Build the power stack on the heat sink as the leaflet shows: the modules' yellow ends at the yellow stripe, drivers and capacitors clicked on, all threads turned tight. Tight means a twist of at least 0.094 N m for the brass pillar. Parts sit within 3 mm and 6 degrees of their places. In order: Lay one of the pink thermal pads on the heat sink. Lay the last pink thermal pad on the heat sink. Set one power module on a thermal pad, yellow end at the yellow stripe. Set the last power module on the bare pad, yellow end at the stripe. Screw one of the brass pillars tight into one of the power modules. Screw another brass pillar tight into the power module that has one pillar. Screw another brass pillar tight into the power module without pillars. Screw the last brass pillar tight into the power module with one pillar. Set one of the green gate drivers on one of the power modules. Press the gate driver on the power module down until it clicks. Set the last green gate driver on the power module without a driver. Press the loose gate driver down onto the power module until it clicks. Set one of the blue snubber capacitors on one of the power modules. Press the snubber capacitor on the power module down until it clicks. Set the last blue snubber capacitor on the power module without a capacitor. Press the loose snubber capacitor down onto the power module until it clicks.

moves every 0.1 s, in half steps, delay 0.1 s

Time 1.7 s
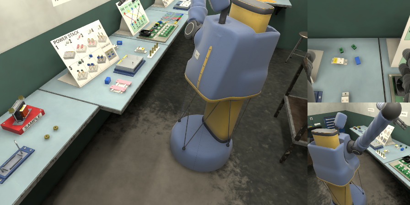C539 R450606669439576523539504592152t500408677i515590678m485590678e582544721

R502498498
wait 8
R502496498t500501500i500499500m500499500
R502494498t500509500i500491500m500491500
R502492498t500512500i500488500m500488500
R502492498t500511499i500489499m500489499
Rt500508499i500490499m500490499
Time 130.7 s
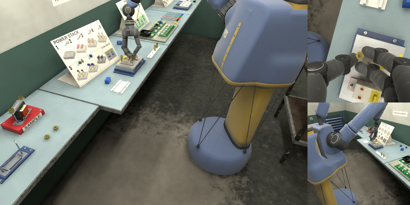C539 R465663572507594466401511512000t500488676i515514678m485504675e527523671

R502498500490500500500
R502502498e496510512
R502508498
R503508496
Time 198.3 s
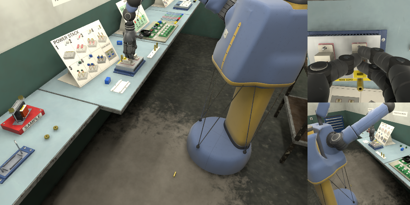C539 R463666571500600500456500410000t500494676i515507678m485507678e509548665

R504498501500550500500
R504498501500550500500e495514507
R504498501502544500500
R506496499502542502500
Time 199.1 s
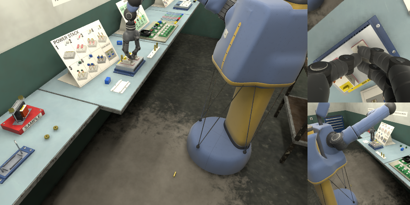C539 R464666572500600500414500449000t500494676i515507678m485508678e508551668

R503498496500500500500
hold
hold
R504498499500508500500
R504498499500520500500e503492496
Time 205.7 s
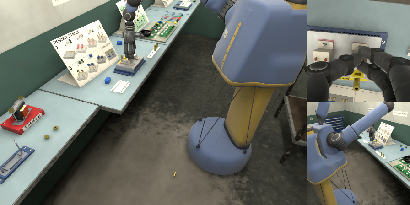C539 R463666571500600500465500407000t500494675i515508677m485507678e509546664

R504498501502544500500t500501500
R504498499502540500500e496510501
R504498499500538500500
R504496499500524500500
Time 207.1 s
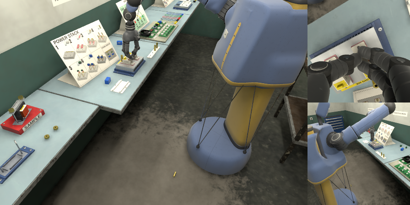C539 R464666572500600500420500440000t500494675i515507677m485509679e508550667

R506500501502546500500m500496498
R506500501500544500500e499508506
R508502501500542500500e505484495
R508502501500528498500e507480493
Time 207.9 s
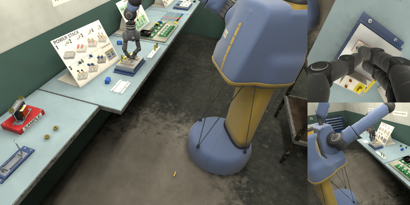C539 R464665571499600500402499482000t500495676i515508677m485517681e509548667

R506500503502496498500t500498500i500501500m500491497
R506500501500492498500t500491500i500506500m500497497
R502496498500488500500t500486501i500510500m500507499
R500496498500476500500t500488501i500510501m500509500
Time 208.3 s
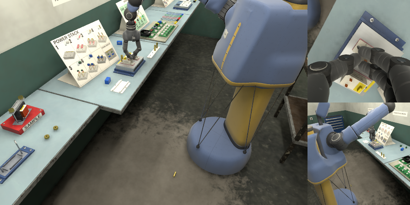C539 R465666572500600500402500479000t500492676i515509677m485510678e509548667

R499496496500462500500
R499496496500436500500t500497500e504486490
R497496495500414500500
R497496495500402500500e506476485
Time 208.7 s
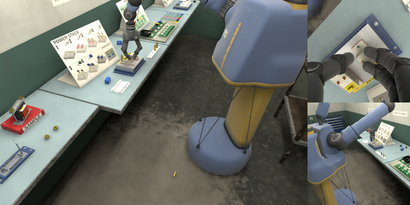C539 R464665572500600500412500452016t500480677i515518678m485519678e510546665

R497498495500400500500
R499496494500400500500e507476483
R499498492500400500500
R501498492500398500500e507476481
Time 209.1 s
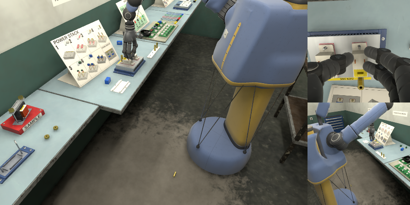C539 R463665571500600500465500406017t500479676i515519678m485519678e511540662

R501496492498396500500e509474479
R503496492498394500500e511472480
R503498492500394500500e509476479
R503498492500412502500e499498494
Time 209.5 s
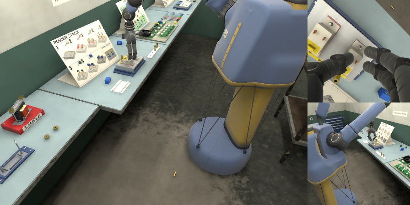C539 R463665570500600500538500408017t500479676i515519678m485519678e513534657

R505498495500434502500e491518509
R504498499500462500500
hold
hold
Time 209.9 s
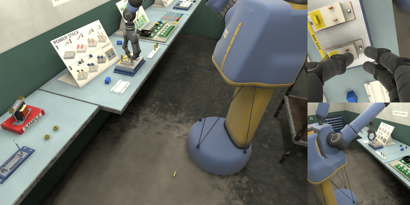C539 R463665569500600500578500437017t500479676i515519678m485519678e513534657

R503496496500500500500
hold
Rt500505500i500494500m500496500
R502498498500504500500
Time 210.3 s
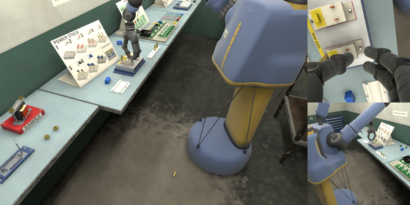C539 R464665569500600500579500438017t500479676i515519678m485519678e513534657

R502498498500508500500t500505500i500494500m500495500
R502498498500508500500t500505500i500494499m500495500
R500498500500508500500t500505500i500494500m500495500
R500500500500510502500t500505500i500495500m500495500
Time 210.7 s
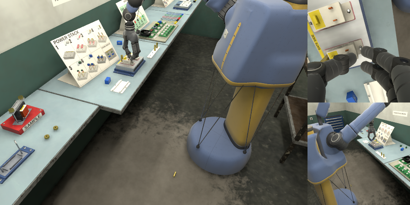C539 R463665569500600500576500435005t500486676i515512678m485514678e513535657

R502500498500512502500t500505500m500495500
R502500498500514500500t500501500m500499500
R502498498500516500500t500508496i500492497m500493497
R502498498500522500500t500518491i500485493m500486494
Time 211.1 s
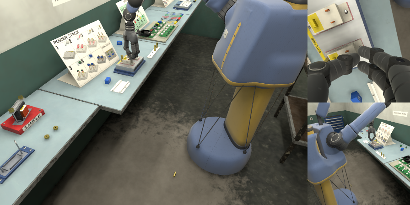C539 R463666569500600499571500430000t500491676i515507678m485509678e513536658

R502498500502532500500t500525485i500479489m500480490
R500498502502550500500t500521488i500483491m500485492e493514505
R500498502500560500500t500514492i500488494m500490495
R502498502500556500500t500508496i500493497m500495498
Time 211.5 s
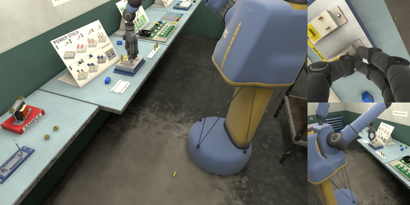C539 R463666569500600500551500414000t500496674i515504677m485504676e512538659

R502498502500546500500t500502499i500498499m500499500
R502496500500542500500t500497501i500502501m500503502e495512505
R502498500500536500500m500503501
R502498498502520500500t500498500i500501500
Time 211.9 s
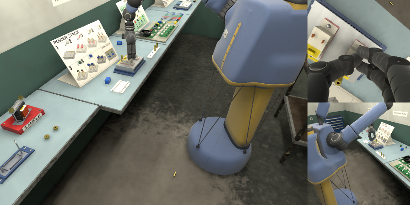C539 R463666570500600500517500401000t500494675i515505677m485506677e511541662

hold
R502496498500500500500
hold
Rt500501500i500499500m500499500
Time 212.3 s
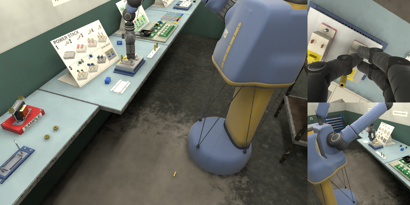C539 R463666570500600500508500400000t500492675i515506677m485508678e511541661

R502498498500504500500t500512495i500491496m500490496
R502498498500516500500t500521488i500483491m500483491
R502498498500530500500t500520489m500484492
R504496501500544500500t500513493i500489495m500490495
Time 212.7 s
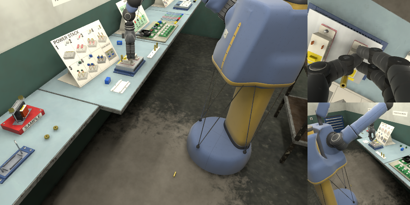C539 R463666570500600500503500400000t500495674i515504677m485505676e510542662

R504496503502552500500t500506497i500494498m500495498e495514507
R504498503502550500500t500501500i500499500m500499500
R504498501500544500500t500496501i500502501m500503501
R504498501500540500500m500503501
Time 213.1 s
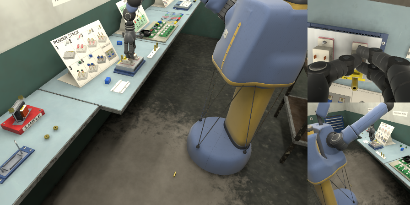C539 R463666571500600500470500405000t500495674i515505677m485505677e510544664

R502498500500536500500i500502500e495510503
R502498498500522500500
Rt500501500i500500499m500499500
Rt500511495i500491496m500491496
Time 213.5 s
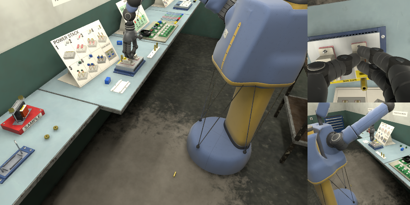C539 R463666571500600500448500415000t500492675i515507677m485508677e509546665

Rt500520489i500483492m500483492
R502496498500504500500t500519489m500484492
R502496498502516500500t500512493i500490495m500490495
R504498501502530500500t500506497i500495498m500495498
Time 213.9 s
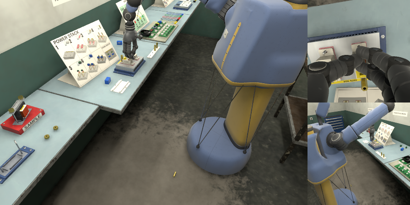C539 R463666571500600500447500415000t500495673i515504676m485504676e509546665

R504498501500544500500t500500499i500499500m500500499
R506498501500550500500t500495501i500503501m500504501e496516510
R506498501500548500500t500496501i500503501
R506498499500544500500
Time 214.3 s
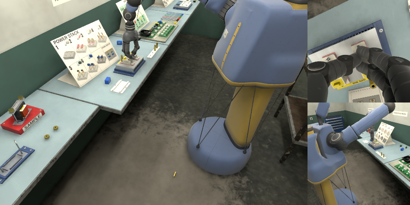C539 R464666572500600500425500434000t500493673i515505677m485506676e509548666

R504498499500542500500t500500501i500501500m500500501
R504498499502536500500t500512495i500491496m500491496e496508501
R502496498502522500500t500522489i500483492m500483492
Rt500522487i500481491m500482491
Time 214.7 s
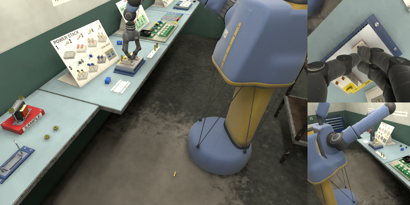C539 R464666572500600500409500459000t500493674i515506677m485506677e508550667

Rt500515492i500487494m500488494
Rt500509496i500492497m500493497
R502492498t500503498i500497499m500498499
R502474498t500497501i500501501m500502501e508486503
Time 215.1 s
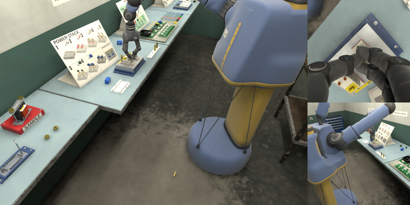C539 R464666572500600501408500462000t500495673i515504677m485505676e508550667

R502454498500490502500t500495501i500503501m500504501e521454495
R505446497499466506500m500503501e531436495
R505450495499440508500e530444501
R505462497498418510500t500507497i500494497m500494498e523468510
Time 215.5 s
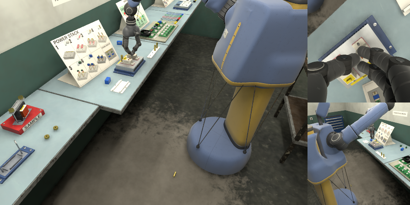C539 R465658572497600500415498448000t500490674i515507678m485508677e512542666

R502472498500408512500t500520490i500484492m500485493e516486517
R502478498504406513500t500529483i500477487m500477488e516486515
R503476496506406513500t500523486i500481490m500482490e519478511
R505474495508404515500t500516490i500486493m500487493e523472510
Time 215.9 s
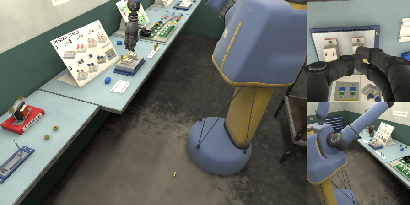C539 R464652572490599497464494407000t500497672i515504676m485504676e517535669

R505474495508404515500t500510494i500491496m500492496e524472512
R505476497510406516500t500504497i500495498m500496498e525474510
R504478499514406516500t500499500i500499500m500501500e523474510
R505476497516406517500t500494502i500504502m500505502e523474508
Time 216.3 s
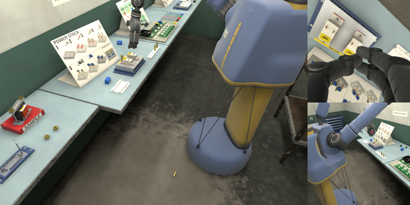C539 R465647571482598494532500405000t500495673i515504676m485505676e522529670

R505474497517406519500e523474508
R505476497517408519500e523476508
R505476497519408519500t500507497i500495497m500495498e523476508
R503478496522412518500t500520490i500484492m500484493e523478506
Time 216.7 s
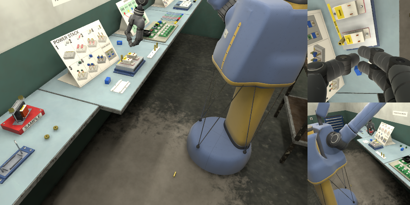C539 R465643571474596492583518447000t500490674i515507678m485509678e527522671

R503480496520422517500t500529483i500476487m500476487e519482505
R503484496516440513500t500522487i500481490m500482490e515486504
R505488497511460510500t500515491i500486493m500487493
R504494499505482505500t500509494i500491495m500492496
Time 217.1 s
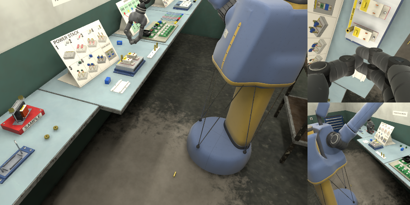C539 R465640570469594490595531493000t500497672i515504676m485504676e532517672

R502496498t500504497i500495498m500497498
R502498498502500500500t500499500i500500501m500501500
Rt500494502i500504502m500505502
R502496498500500500500
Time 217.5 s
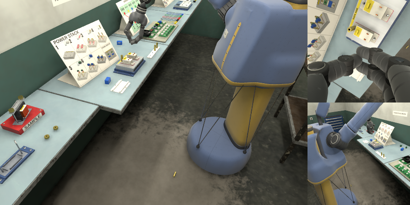C539 R465639570467594490594533502000t500494673i515505677m485506676e533517672

Ri500505501m500505502
Rt500487506i500517506m500517506
Rt500455511i500545509m500540509
Rt500435507i500569503m500567503
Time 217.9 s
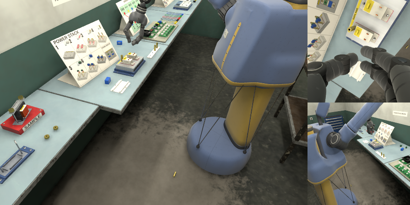C539 R465639570468594490594533502013t500483678i515518682m485519682e533517672

Rt500438498i500566494m500557498
Rt500463493i500541491m500540492
Rt500479492m500520493
Rt500489495
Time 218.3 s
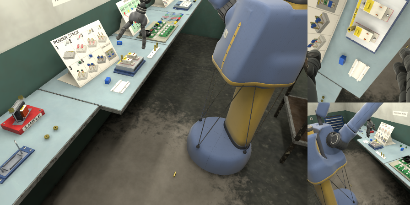C539 R465639570468594490594533502149t500414680i515588680m485584681e533517672

hold
Rt500497499 B500501500
Rt500501500i500499499 B497507500
Rt500502501 B493518500
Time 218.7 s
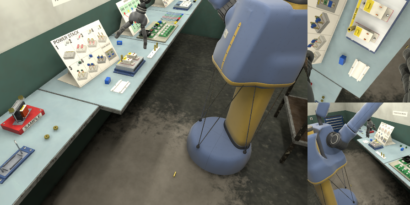C539 R465639570468594490594533502152t500406676i515591679m485591678e533517672

B489529500
Ri500501500 B486540500
B482549500
B480556500
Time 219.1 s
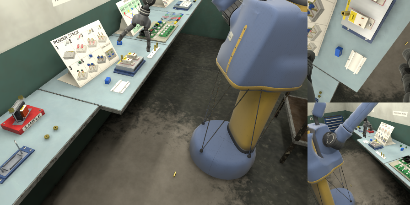C539 R472639557468594489594533502152t500408677i515591678m485591678e538516660

B478560501
B477563501
B476564500
B477563500
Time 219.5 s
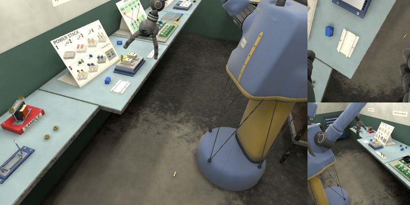C539 R482639536468594490594533502152t500408677i515591678m485591678e549517637

B478559500
B480553500
B483545500
B487535500
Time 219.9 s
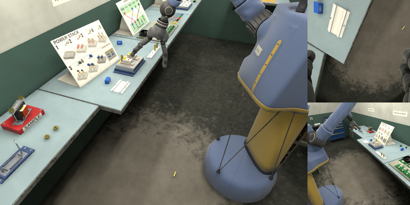C539 R495639510467594490594533502152t500408677i515591678m485591678e561517614

B491524500
B495513500
hold
hold
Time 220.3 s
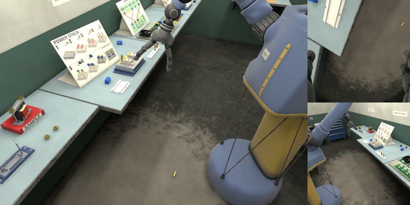C539 R499639502467594490594533502152t500408677i515591678m485591678e566517604

hold
hold
R507498495t500501500i500499500m500499500
R515516494t500509500i500491500m500491500
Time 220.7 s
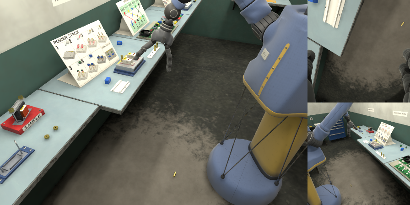C539 R499639502468594490594533502152t500408677i515591678m485591678e566517604

R525538494500500498500t500512500i500488500m500488500
R540564490t500511499i500489499m500490499
R553582486500498498500t500508499i500490499m500490499e465532488
R559592485500498498500t500507500i500489500m500489500e462536484
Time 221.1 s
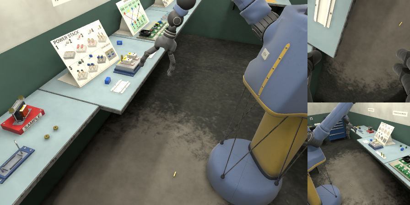C539 R505649501468594490595532502134t500421677i515577678m485577678e563520603

R557592487t500506500i500488500m500488500e458540481
R554594488499498496500t500506500i500488500m500488500e456548481
R553596488t500507500i500488500m500489500e453552478
R550600490t500508500i500488500m500488500e451558474
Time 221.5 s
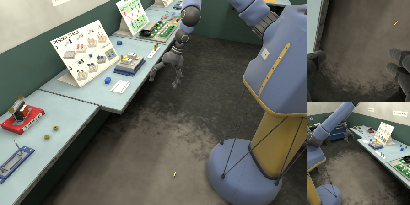C539 R516670498470595489595530503111t500429677i515562678m485563678e555527598

R548600491501500496500t500508500i500488500m500488500e450562472
R544600493t500509500i500488498m500488499e448570472
R541600494t500509500i500488492m500488493e450572472
R541604496500500498500t500510500i500488487m500488488e450578472
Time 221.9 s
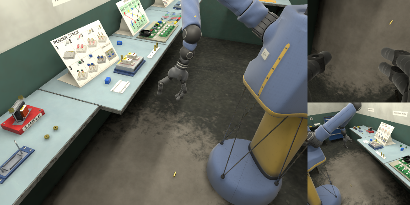C539 R525691497472595489596528503086t500439677i515547677m485548677e545539591

R537602496501498496500t500510500i500488485m500488484e453582474
R535604495t500509498i500489490m500489489e453588474
R533606497498500498500t500512490i500490495m500490494e459588475
R533606497t500512485i500491498m500491498
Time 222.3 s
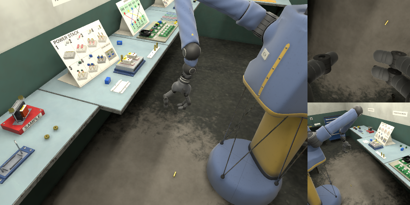C539 R532714496474596489596526504057t500452675i515531661m485532661e535555583

R531604499500500498500t500512485m500494499
R531604497t500510491i500495500m500495500e468600483
R527606498500500498500t500508496e473600480
R526606500500500498500t500506499e478600484
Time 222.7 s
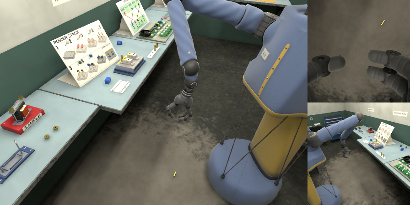C539 R538736496476596490597525504034t500468659i515523660m485524660e527575577

R524606500500500498500t500505500e482604485
R524606502500500498500e487600490
R520606501500500498500t500505499i500498499m500498499e491602493
R518608503501500496500t500503500i500501500m500499500e495598493
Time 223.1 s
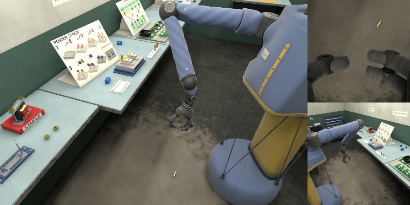C539 R543760496478597490597523504027t500473658i515522660m485523660e523595572

R516606501501500496500t500503499i500498499m500497499e499596492
R516608502501500496500t500500501i500501500m500501500e504596488
R515606504503500496500
R512606502503500496500e513608510
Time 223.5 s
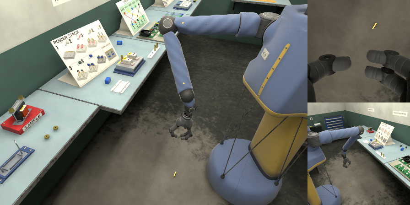C539 R546783497481598491598520504023t500476658i515522660m485522660e522615569

R510604504503500494500e521618534
R509602506501500494500e532626552
R509602507501500494500e539624551
R509606506503500494500e550634554
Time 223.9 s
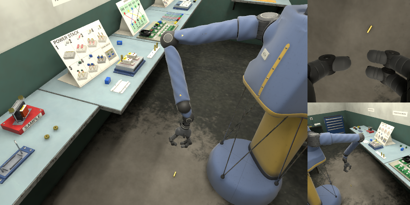C539 R548805498485599493599515504024t500476659i515522660m485523660e526639574

R507606507503500494500e555630547
R507608509503500494500e562626542
R505606507503500494500e569622537
R509610509503500492500e563608514
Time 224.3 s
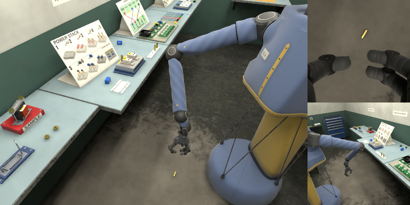C539 R549825499490599496599510505024t500476659i515522660m485523660e537665582

R506610513503500492500e545582485
R505606509503500494500e532566463
R504604511503500494500
R505600507503500494500e542570462
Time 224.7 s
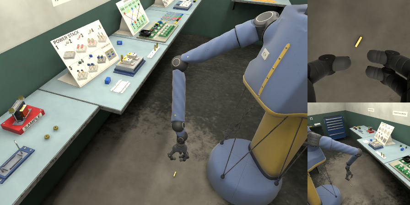C539 R551852502497600499600503505024t500476659i515522660m485523660e547684580

R503596505503500496500e555578472
R504590503
R502584502500500500500
R500570500
